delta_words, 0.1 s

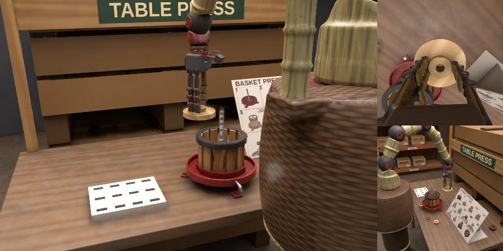R 30 321 1167, -1 100 2, 53 -1 85, 47. Base. Camera 526, -1 32 95, 100 2 0

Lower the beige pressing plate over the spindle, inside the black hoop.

R right 4 up 32 near 48 tipnear 1 close 8 B500500500
